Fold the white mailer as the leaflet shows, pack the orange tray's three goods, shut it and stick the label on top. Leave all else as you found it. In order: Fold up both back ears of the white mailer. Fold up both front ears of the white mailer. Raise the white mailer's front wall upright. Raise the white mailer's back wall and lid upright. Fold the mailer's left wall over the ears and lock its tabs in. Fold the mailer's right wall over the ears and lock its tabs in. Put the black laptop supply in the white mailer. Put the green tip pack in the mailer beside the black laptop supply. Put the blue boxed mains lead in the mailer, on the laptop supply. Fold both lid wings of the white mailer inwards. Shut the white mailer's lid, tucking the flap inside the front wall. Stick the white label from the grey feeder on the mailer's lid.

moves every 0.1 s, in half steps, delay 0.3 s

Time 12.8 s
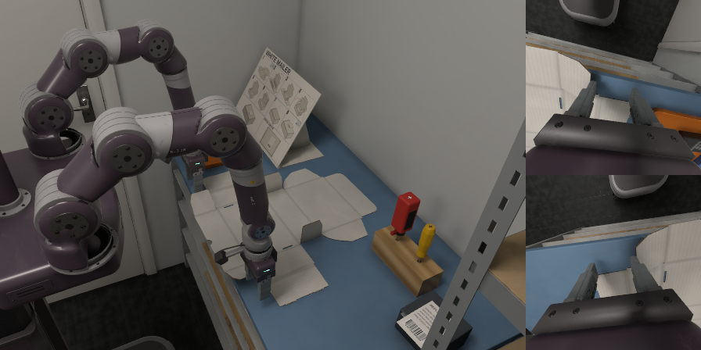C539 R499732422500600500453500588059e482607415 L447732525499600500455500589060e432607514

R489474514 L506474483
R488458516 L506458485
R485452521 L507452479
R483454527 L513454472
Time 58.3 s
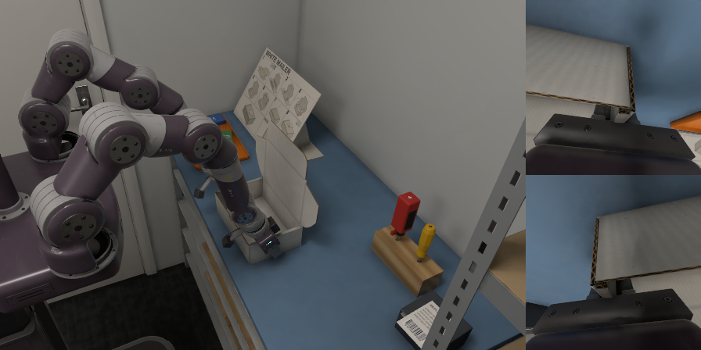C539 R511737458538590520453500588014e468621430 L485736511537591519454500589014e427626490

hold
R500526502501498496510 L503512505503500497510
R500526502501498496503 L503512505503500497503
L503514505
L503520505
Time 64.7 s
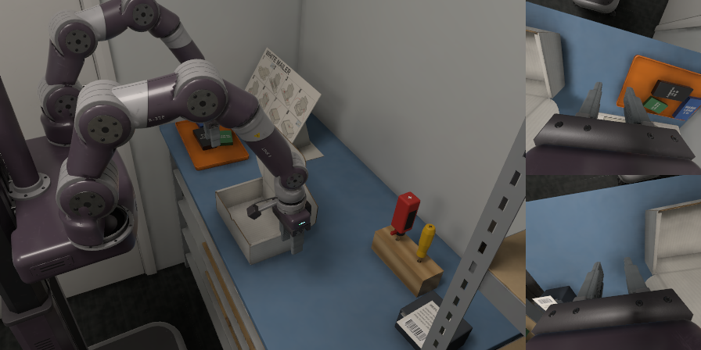C539 R520703434507600501453502588039e473591421 L462702545505600503454500589041e423589520

L490506533502470500500
L481512561502444499510
L476514575502432499500
L474510576504428499507
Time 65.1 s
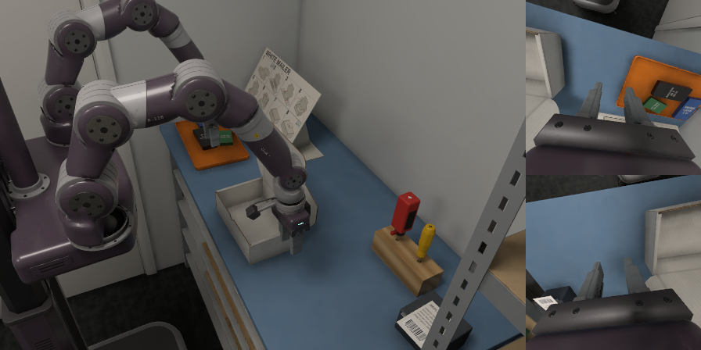C539 R519702433507600501453502588039e473591421 L462702545505600504453499588045e423589521

L472510576504428499500
L474512574504430499507
L476512575504430499500
L476512577506428499507
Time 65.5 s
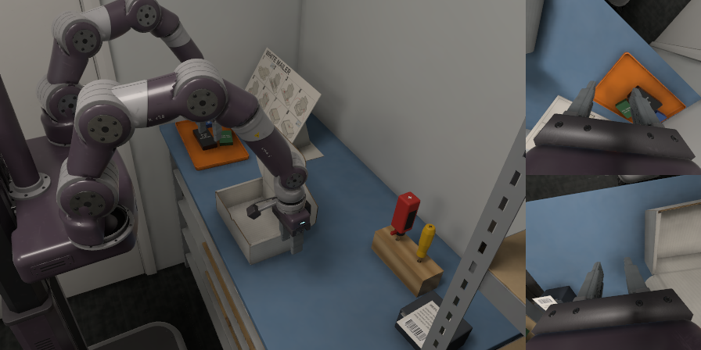C539 R519702434507600501453502588039e473591421 L458705560503600507418499557062e422593528

L474516576506428499500
L474522576504430499500
L474538574504440499500
L478550569504452499500
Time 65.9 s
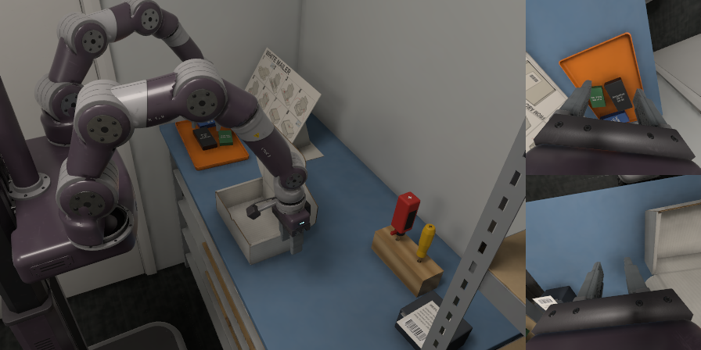C539 R519702434507600501453502588039e473591421 L452708576500600510400499508076e420599537

L483538545504468499500
L491518522504484501503
L496504507
hold
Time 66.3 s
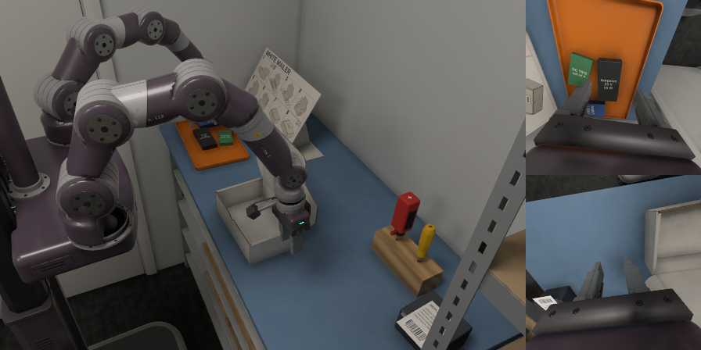C539 R519702434507600501453502588039e473591421 L447716592495599510407499464076e419610546

L500498498500500498500
hold
L498498500
hold
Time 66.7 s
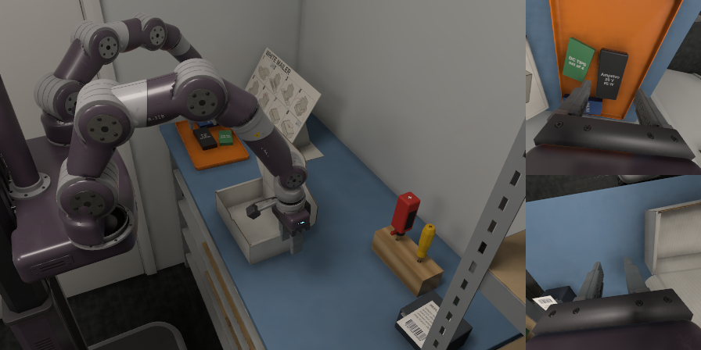C539 R519702434507600501453502588039e473591421 L446718595494599511410499457079e419614548

hold
hold
hold
hold
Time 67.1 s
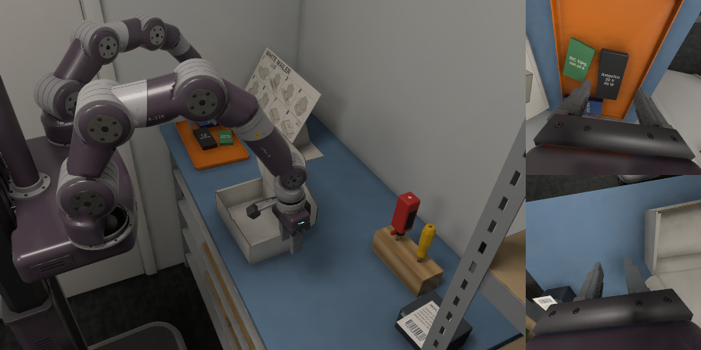C539 R519702434507600501453502588039e473591421 L446718595495599511410500457079e419614548

L499496498
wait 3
L503530505500500500495
L503562513502500500493
L503576513502502500500
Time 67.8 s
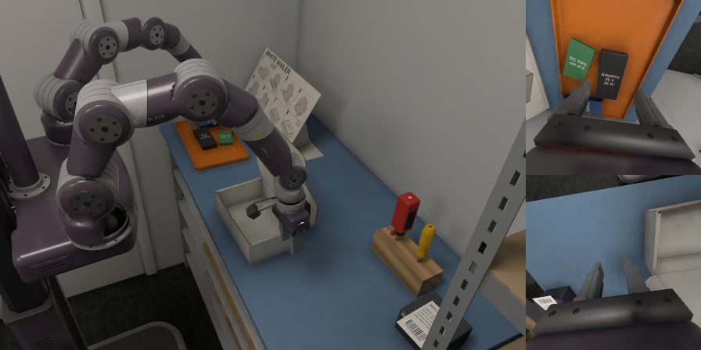C539 R519702434507600501453502588039e473591421 L446718595495599511410500457079e419613548

L500572508
L499550504
L498524500500500498460
L500506498500500498460
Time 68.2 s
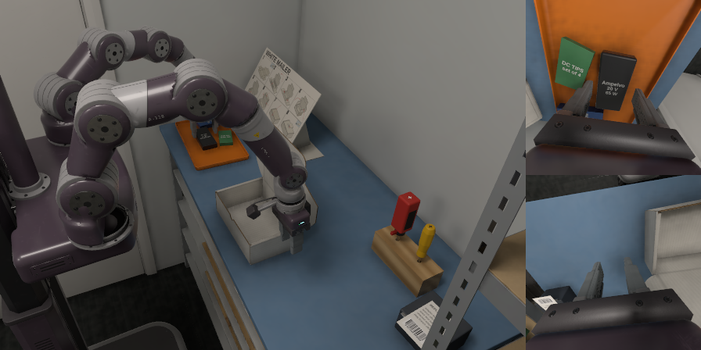C539 R519702434507600501453502588039e473591421 L447731598494599511409499458072e421624550

L500502498500500500490
L500504498500500500490
L500500498500500500490
L500488498
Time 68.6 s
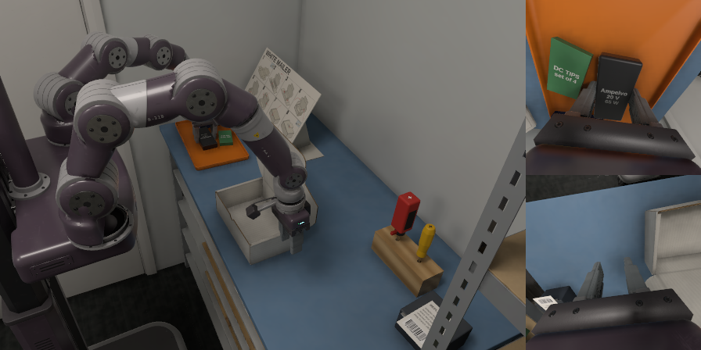C539 R519702434507600501453502588039e473591421 L447736598495599511409500458058e421630551

L500470498
L500440500
L497424497
L497444497
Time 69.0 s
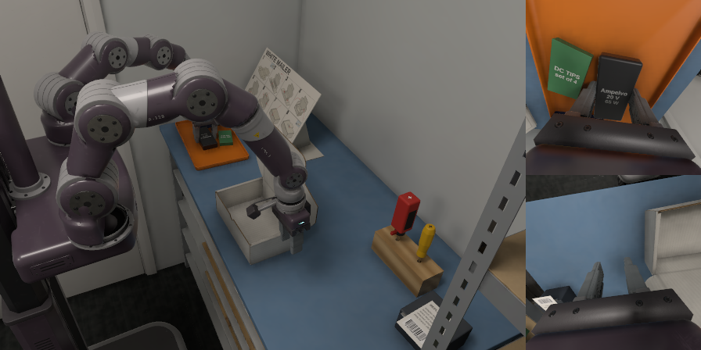C539 R519702434507600501453502588039e473591421 L447735598494599511409499458058e421630551

hold
hold
hold
hold
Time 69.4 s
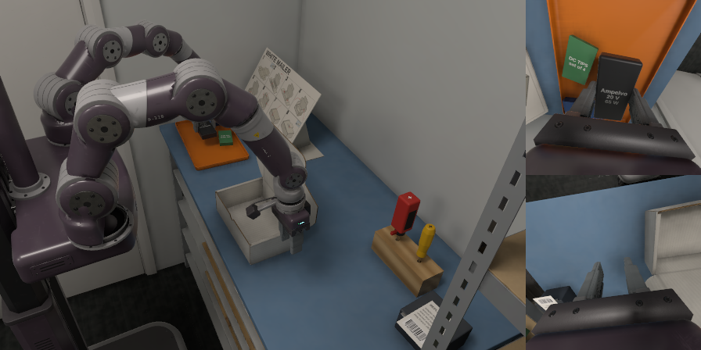C539 R519702434507600501453502588039e473591421 L447723598494599511409500458058e420620550

hold
hold
L499494498
hold
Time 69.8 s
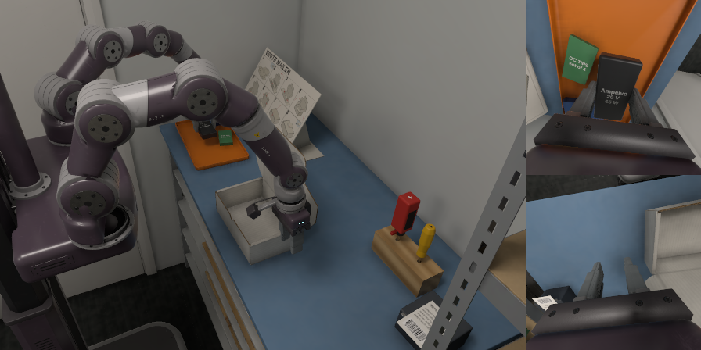C539 R519702434507600501453502588039e473591421 L447724598494599511409499458058e420620550

L499496498
hold
hold
L513462454502520500500
L527430410500542500500
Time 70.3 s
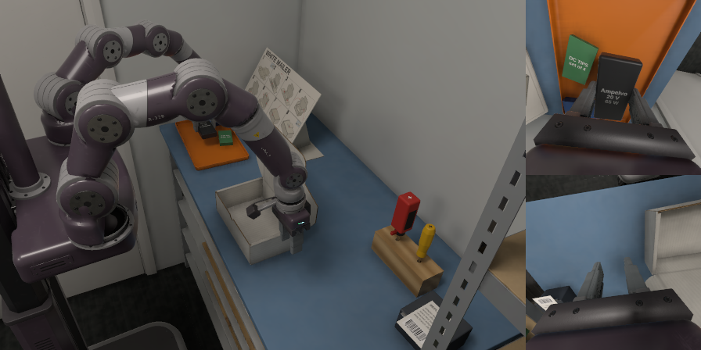C539 R519702434507600501453502588039e473591421 L447724598494599511409499458058e420619550

L536434381496560501500
L537460369493570503500
L537480367491574502500
L539488367489576504500
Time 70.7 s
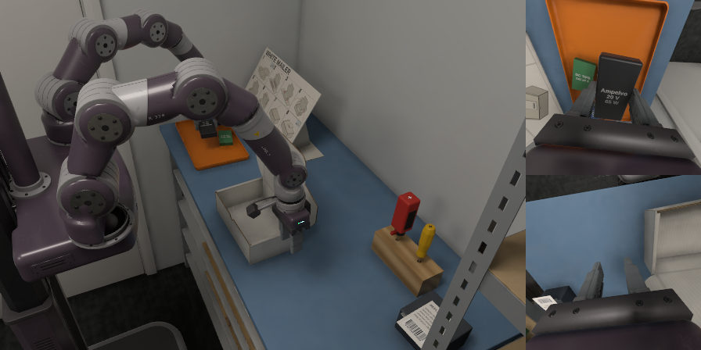C539 R519702434507600501453502588039e473591421 L451715586497599513403500477058e421610544

L540492366489578504500
L538492365489578504500
L538492363489578504500
L540492364491574504500
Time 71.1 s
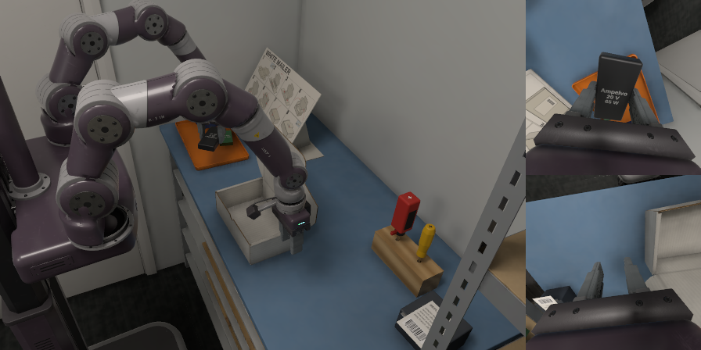C539 R519702434507600501453502588039e473591421 L460711558500600508405498532058e425599530

L549496372494554501500
L561500379497532495500
L569502381501520494500
L569504381502514492500
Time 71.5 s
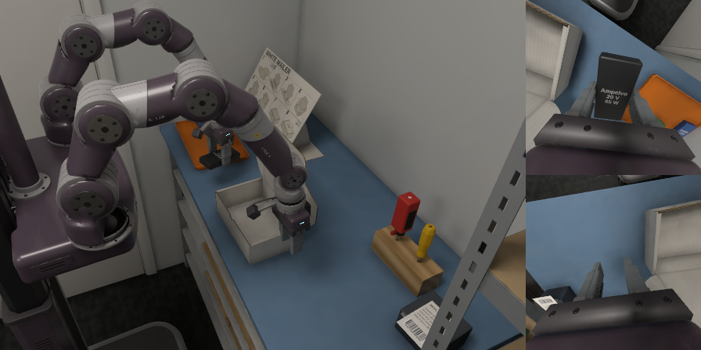C539 R519702434507600501453502588039e473591421 L469710530500600503436498577058e431596515

L571504381502510492500
L573502383502510492500
L571502383502510492500
L570510387502510490500
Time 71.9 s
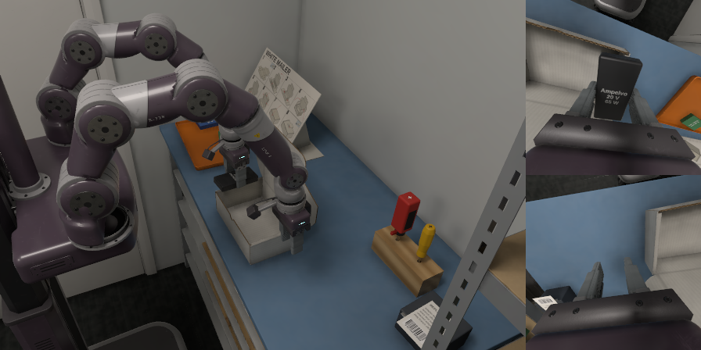C539 R520702434507600501453502588039e473591421 L484711504504600504447499585058e438598499

L555544412502508492500
L538574441501506494500
L521574472
L510556492
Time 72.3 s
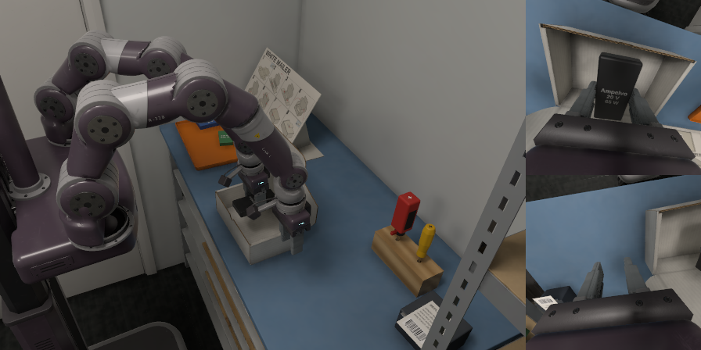C539 R520702434507600501453502588039e473591421 L500714480509599506453499588058e444606484

L505546503
L501544504
L500534502
L500520500
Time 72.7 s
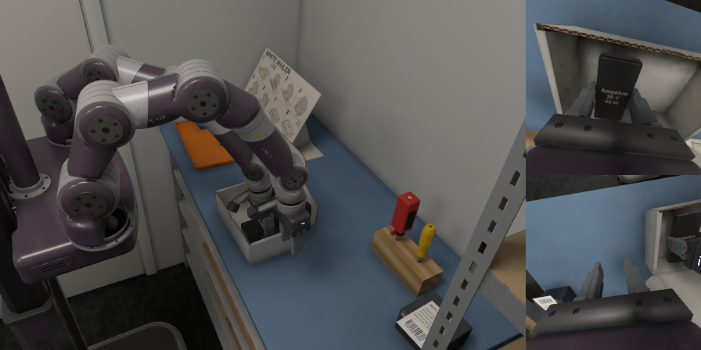C539 R520703434507600501453502588039e473591421 L505729475511599506454499589058e449621479

L498512500
L496510501500500500513
hold
hold
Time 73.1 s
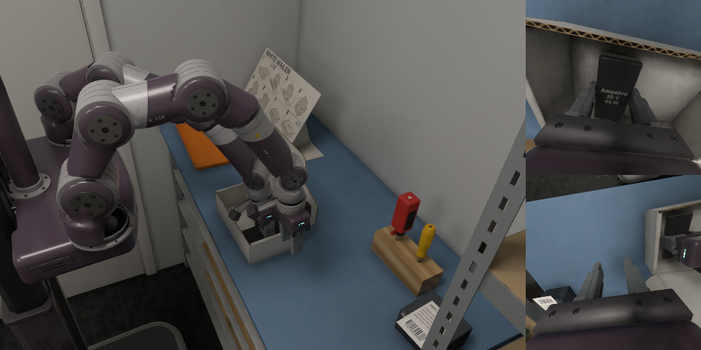C539 R520703434507600501453502588039e473591421 L505736475511599506454500589058e450628479

hold
hold
hold
hold
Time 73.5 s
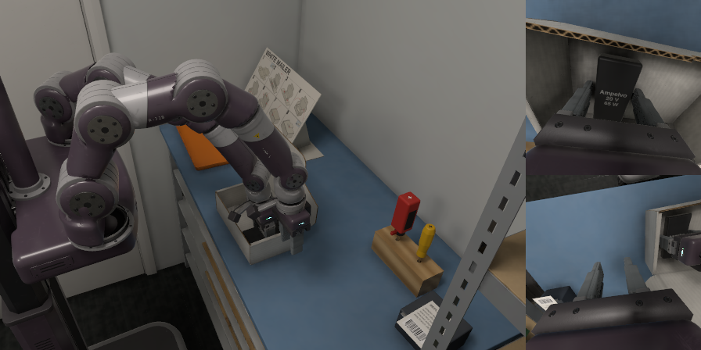C539 R520703434507600501453502588039e473591421 L505737475511599506454499589071e451630479

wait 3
L497500503
hold
L497498503
hold
hold
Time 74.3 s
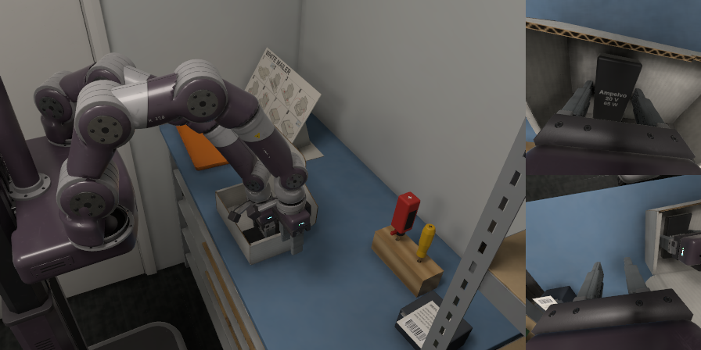C539 R520702434507600501453502588039e473591421 L505737476511599506454499589071e451630479

L498478500
L498454501
L491416502497500503500
L481390510496496509500
L461404544495490511500
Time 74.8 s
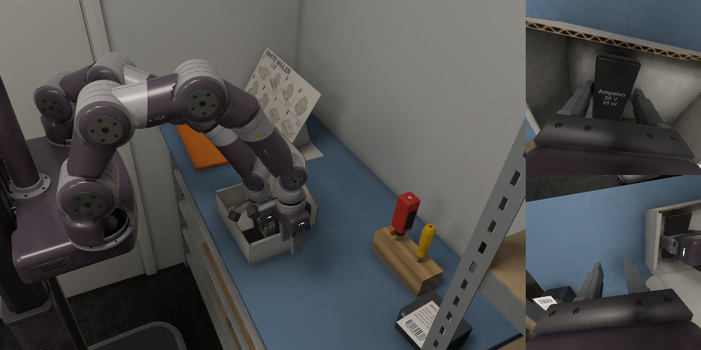C539 R520703434507600501453502588039e473591421 L505736476511599506454500589071e450628480

L440438580494482509500
L430470605496478507500
L426488614497476505500
L426496614499476506500
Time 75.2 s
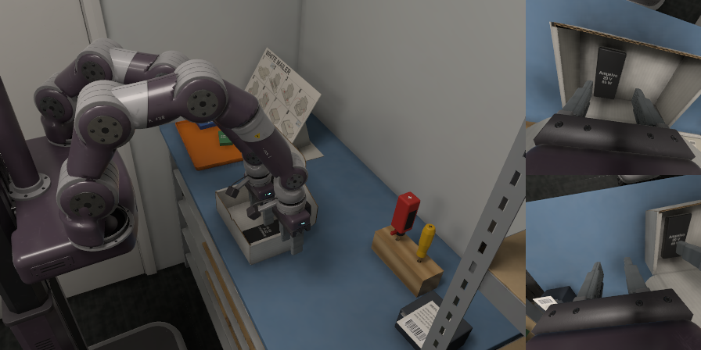C539 R519702433506600502453502588039e473591421 L501717480507600504451500587071e447611483

L426496614499476506500
L428496615499474504500
L433496618501472502500
L448498625508468502500
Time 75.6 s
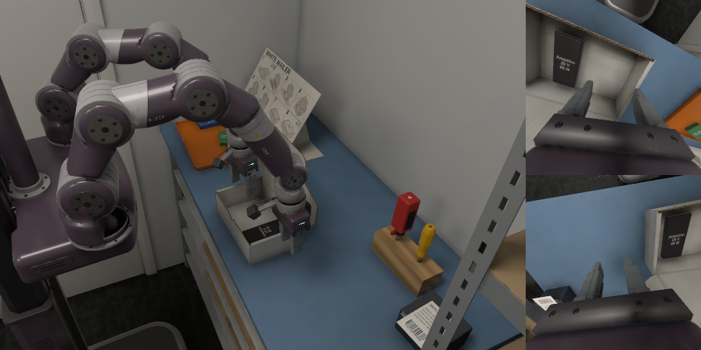C539 R520702434507600501453502588039e473591421 L487713503503600501437501578071e441601497

L465500631513462499500
L481502635517454496500
L490502639522452495500
L494502640524450495500
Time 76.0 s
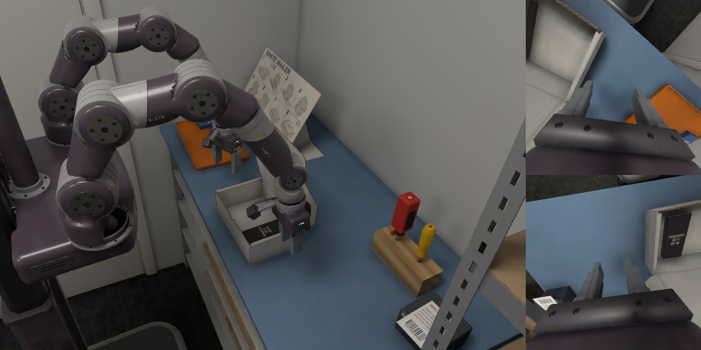C539 R519702434507600501453502588039e473591421 L474712528502600502423500564071e435598513

L496500641524450495500
L496500641524450493500
L492504638524450493500
L487518626522454495500
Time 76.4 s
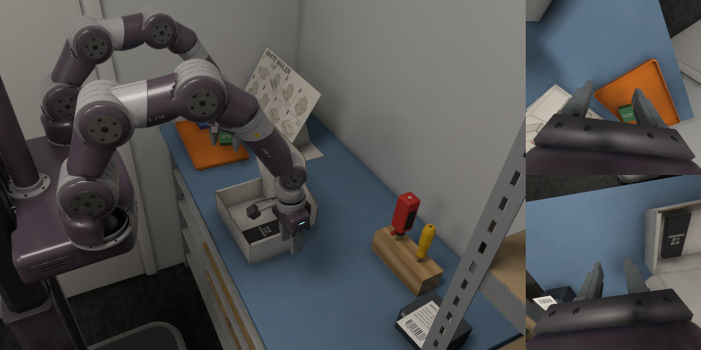C539 R519702434507600501453502588039e473591421 L471713558502599516406496533071e432603525

L483530607517460496500
L485524571511474496500
L492512535507486497500
L495502511
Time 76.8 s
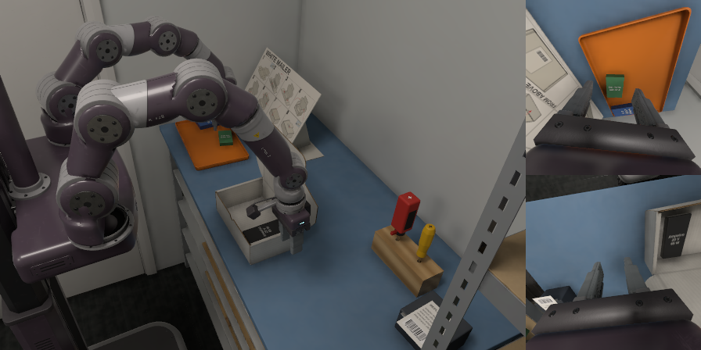C539 R519702434507600501453502588039e473591421 L470715586497596529400498497071e431613536

L498498501
hold
hold
hold
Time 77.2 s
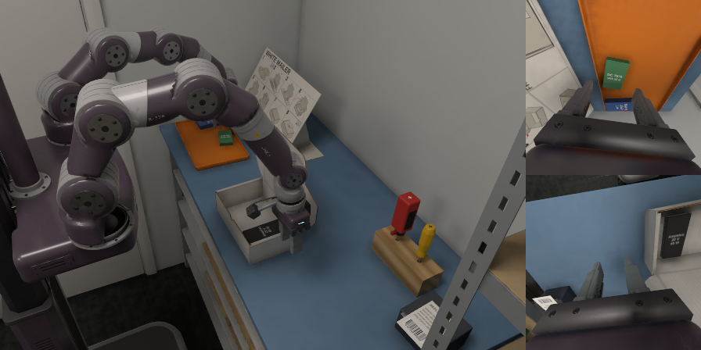C539 R519702434507600501453502588039e473591421 L468719596494594533401500484071e431621540

hold
hold
L499498496
hold
hold
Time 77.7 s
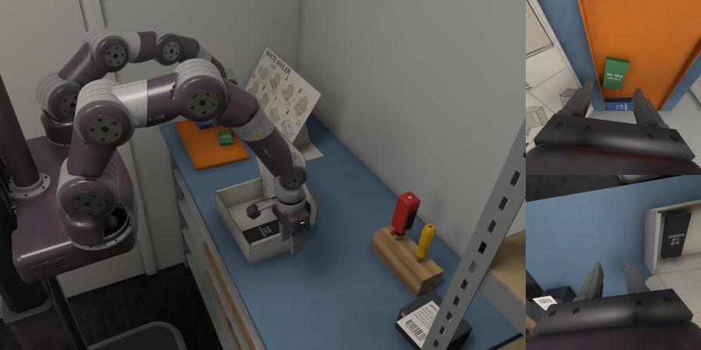C539 R519702434507600501453502588039e473591421 L468719596494594534401500484071e431621540

hold
L495526503500500500494
L490556508502502500491
L489570510
L492564508
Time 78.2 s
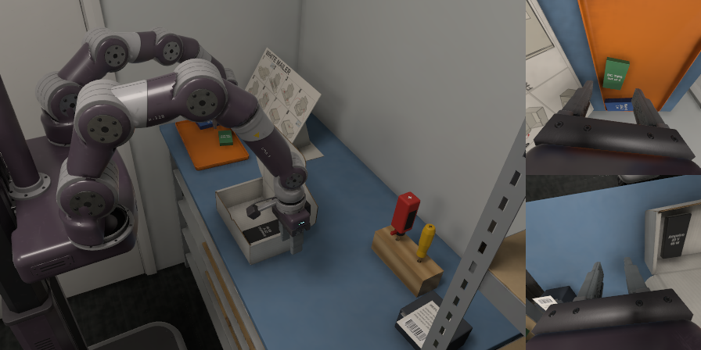C539 R519702434507600501453502588039e473591421 L468719596494594534401500484071e431621540

L495546505
L498524501500500498460
L500508498500500500460
L502504499500500500490
